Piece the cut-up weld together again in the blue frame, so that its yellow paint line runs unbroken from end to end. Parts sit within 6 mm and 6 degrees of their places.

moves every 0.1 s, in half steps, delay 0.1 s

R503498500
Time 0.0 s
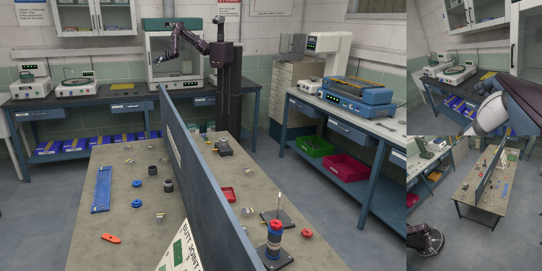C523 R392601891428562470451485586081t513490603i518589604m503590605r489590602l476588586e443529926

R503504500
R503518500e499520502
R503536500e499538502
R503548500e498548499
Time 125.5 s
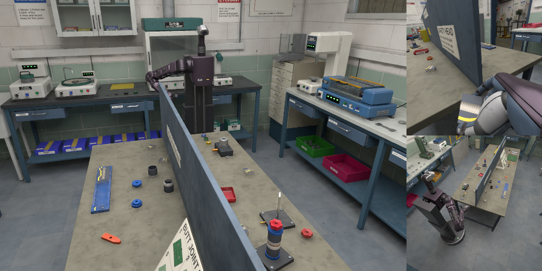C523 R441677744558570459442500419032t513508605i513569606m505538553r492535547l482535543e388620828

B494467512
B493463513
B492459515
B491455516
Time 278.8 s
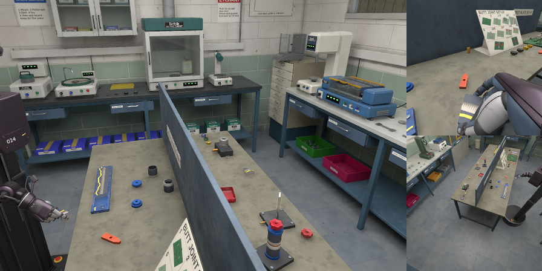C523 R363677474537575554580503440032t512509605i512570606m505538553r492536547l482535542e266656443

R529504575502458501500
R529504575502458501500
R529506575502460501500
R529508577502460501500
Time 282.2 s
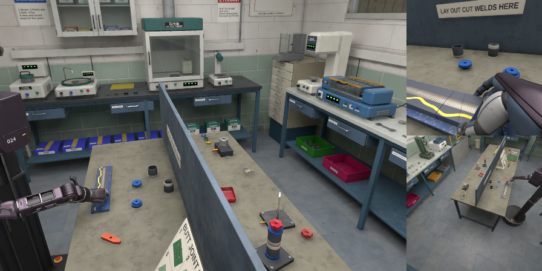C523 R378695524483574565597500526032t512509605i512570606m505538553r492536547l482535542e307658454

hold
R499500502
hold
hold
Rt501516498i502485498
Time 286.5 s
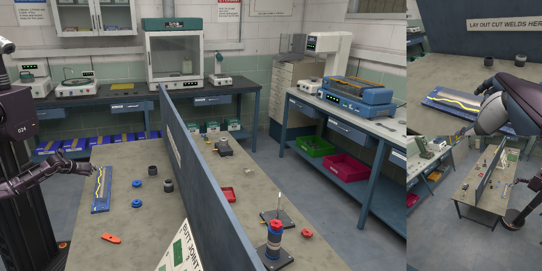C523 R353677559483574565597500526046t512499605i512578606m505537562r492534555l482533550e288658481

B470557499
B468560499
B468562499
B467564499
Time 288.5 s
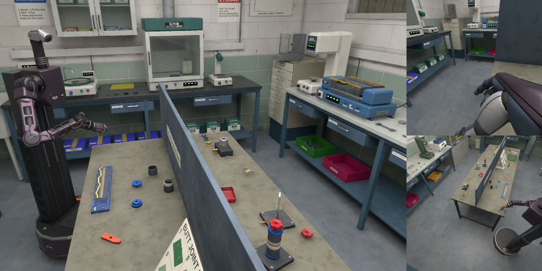C523 R327677686484574565597500524046t512499605i512578606m505537562r492534555l482533550e261658608

B493513500
B496507500
B500504500
B502509500
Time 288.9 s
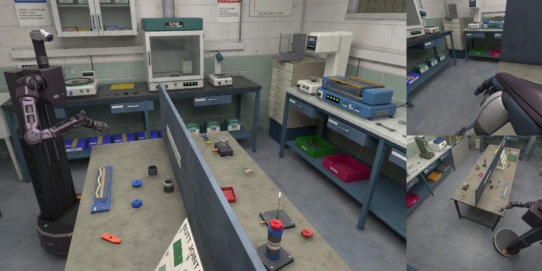C523 R326677690484574565597500524046t512499605i512578606m505537562r492534555l482533550e260658613

B505519499
B507530498
B509539497
B511547497
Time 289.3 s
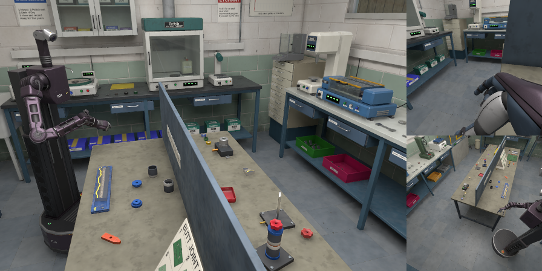C523 R332677700484574565597500524046t512499605i512578606m505537562r492534555l482533550e266658623

B513554497
B514560496
B515563496
B516565496
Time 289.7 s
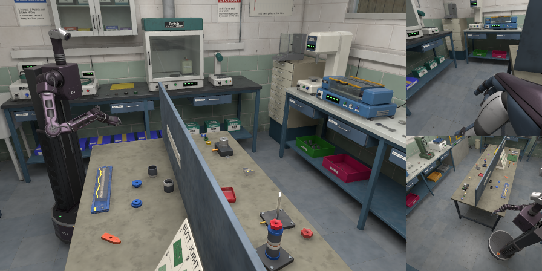C523 R345677721485574565597500523046t512499605i512578606m505537562r492534555l482533550e278658645

B516566496
B515566495
B515564496
B514559496
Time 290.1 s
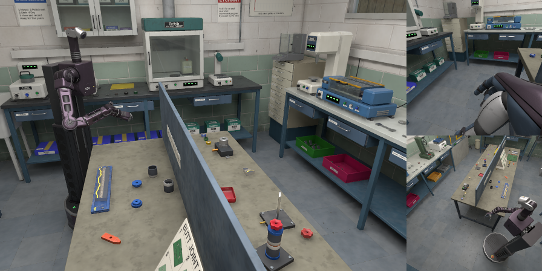C523 R360677745485574565598500522046t512499605i512578606m505537562r492534555l482533550e292658670

B513553497
B511547497
B509538498
B507529498
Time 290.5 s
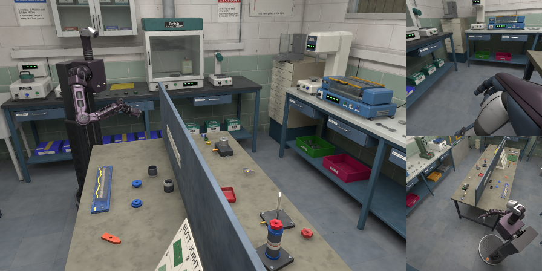C523 R371677762486574565598500521045t512499605i512578606m505537562r492534555l482533550e302658687

B505520498
B502510499
B502504500
B505504500
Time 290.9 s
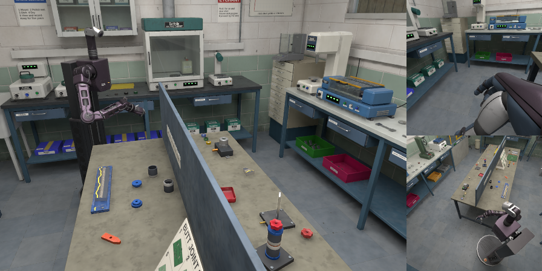C523 R374677767486574565598500521045t512499605i512578606m505537562r492534555l482533550e305658692

B510509499
B516515499
B521521498
B525525498
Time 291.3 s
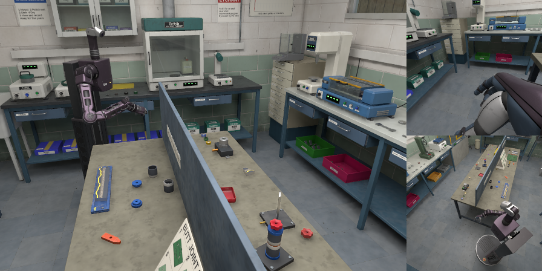C523 R381677770487574566598500520045t512499605i512578606m505537562r492534555l482533550e313658696

B529529497
B534532497
B537535497
B540539497
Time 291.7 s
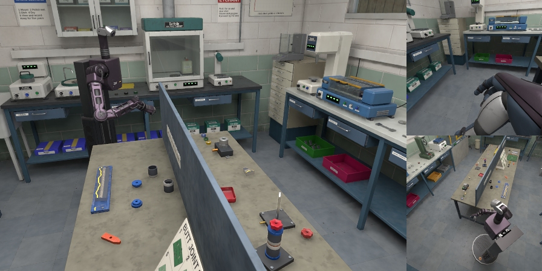C523 R399677777487574566598500519045t512499605i512578606m505537562r492534555l482533550e329658704

B543543496
B546545496
B548547496
B550548495
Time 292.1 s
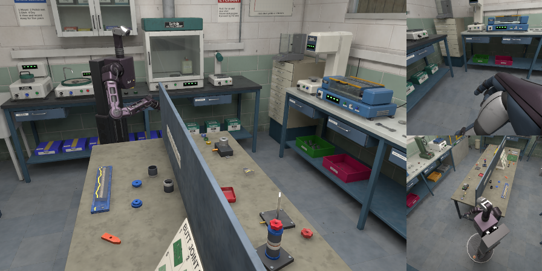C523 R424677788488574566598500518045t512499605i512578606m505537562r492534555l482533550e353658715

B552549495
B552550495
B553552496
B553551496
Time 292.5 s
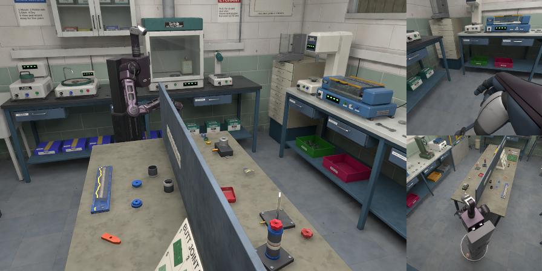C523 R453677799489574566599500517045t512499605i512578606m505537562r492534555l482533550e381658727

B552550495
B551549495
B549548496
B547546496
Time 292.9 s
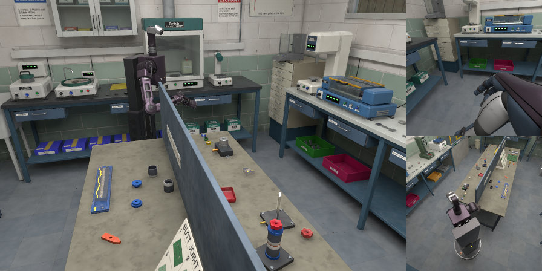C523 R481677810490574566599500515045t512499605i512578606m505537562r492534555l482533550e408658739

B545543496
B543541496
B539538497
B534534497
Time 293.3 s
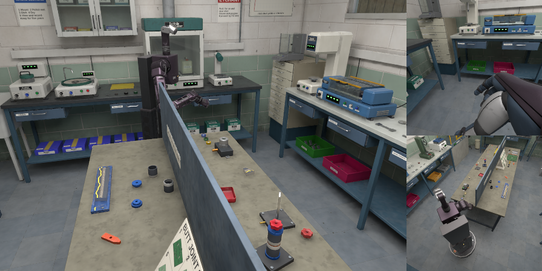C523 R505677818490574566599500514045t512499605i512578606m505537562r492534555l482533550e430658748

B531531497
B527526497
B523522498
B518518499
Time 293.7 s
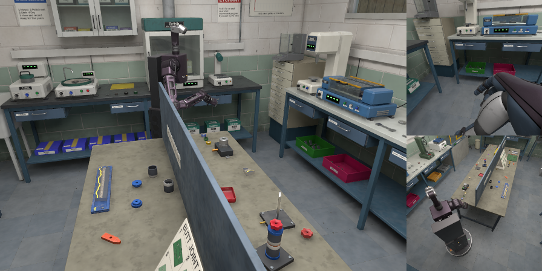C523 R520677824491574566599500514045t512499605i512578606m505537562r492534555l482533550e445658755

B513513499
B508508499
B504503499
B505501500
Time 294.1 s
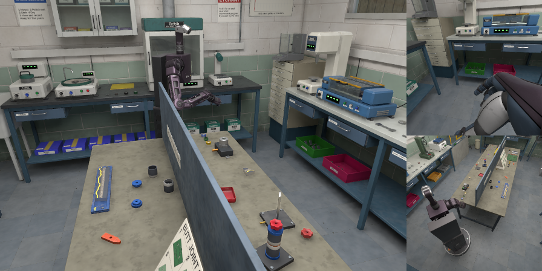C523 R525677826491574566599500513045t512499605i512578606m505537562r492534555l482533550e450658757

B512503500
B521506501
B530508501
B538510501
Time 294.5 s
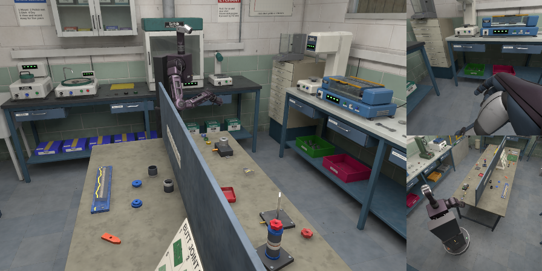C523 R533677825491574566599500513045t512499605i512578606m505537562r492534555l482533550e459658756

B545512500
B551514500
B557515501
B561516501
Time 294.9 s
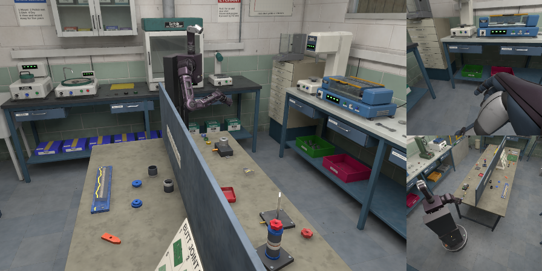C523 R555677822491574566599500514045t512499605i512578606m505537562r492534555l482533550e481658752

B564517501
B566517501
B568518501
B569518501
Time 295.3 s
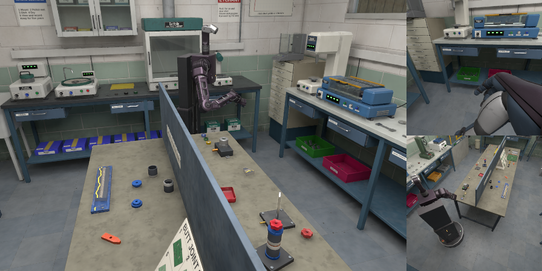C523 R584677818491574566599500514045t512499605i512578606m505537562r492534555l482533550e510658748

B567518501
B564517501
B560516501
B555515501
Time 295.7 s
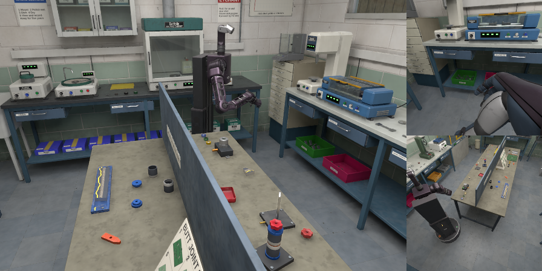C523 R614677814490574566599500514045t512499605i512578606m505537562r492534555l482533550e540658744

B549513501
B543511501
B536509500
B528507500
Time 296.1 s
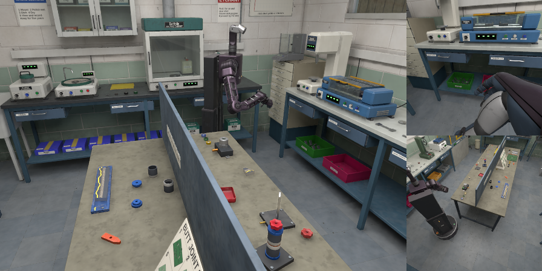C523 R633677811490574566599500514045t512499605i512578606m505537562r492534555l482533550e559658742

B519505500
B511503500
B506501500
B511498498
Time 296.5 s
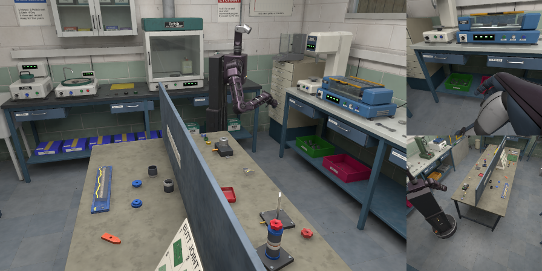C523 R639677811490574566599500514045t512499605i512578606m505537562r492534555l482533550e565658741

B523495494
B537491491
B548489489
B555488487
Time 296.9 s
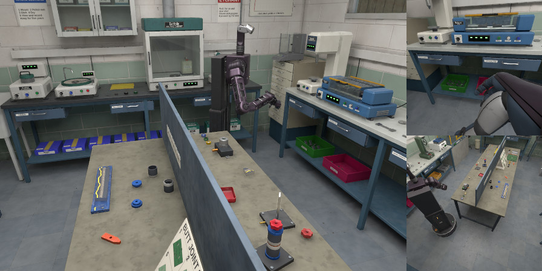C523 R650677800492574566599500512045t512499605i512578606m505537562r492534555l482533550e575657732

B559487485
B560486485
B558486486
B554487487
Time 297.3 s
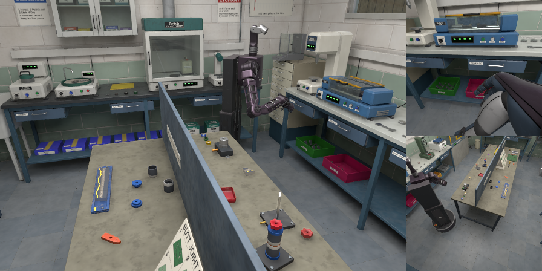C523 R670677781495574567600500508045t512499605i512578606m505537562r492534555l482533550e592658716

B545490489
B534493492
B522495495
B510497497
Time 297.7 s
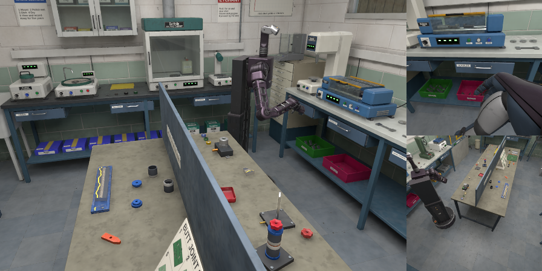C523 R683677768496574567600500505045t512499605i512578606m505537562r492534555l482533550e602658706

B505496499
B510490499
B519482499
B528475498
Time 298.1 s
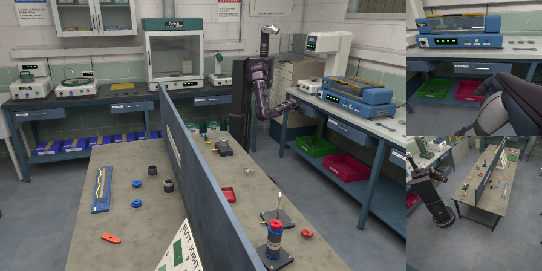C523 R683677764497575567600500505045t512499605i512578606m505537562r492534555l482533550e604658700

B535468498
B541462498
B545459498
B548456497
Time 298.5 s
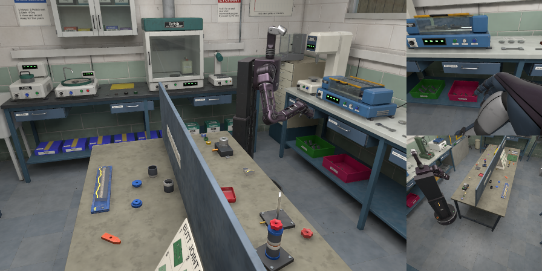C523 R692677741497574567600500504045t512499605i512578606m505537562r492534555l482533550e611658678

B549455497
B549454497
B547456497
B545458497
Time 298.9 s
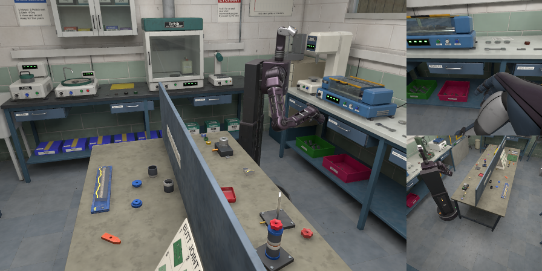C523 R701677712498574567600500503045t512499605i512578606m505537562r492534555l482533550e620658651

B542461497
B537466498
B529473498
B522480499
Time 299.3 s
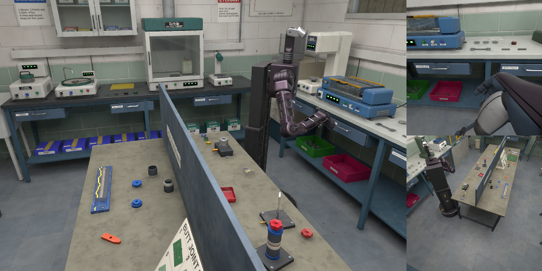C523 R708677690498574567600500502045t512499605i512578606m505537562r492534555l482533550e626658631

B514487499
B506494499
hold
hold
